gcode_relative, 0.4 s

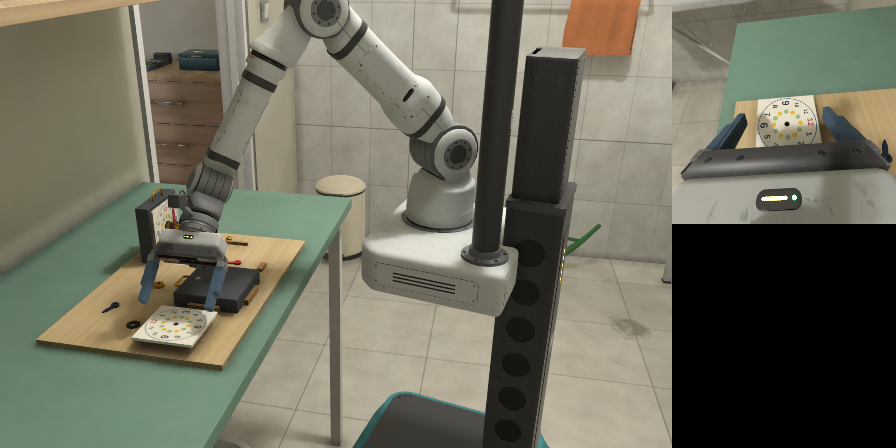R 353 535 77, -17 75 -65, 98 21 0, 110. Camera -309 1289 626, 40 -83 -39, -90 -43 -1

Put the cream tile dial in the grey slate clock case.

G91 G1 X2.0 Y4.9 Z-24.2
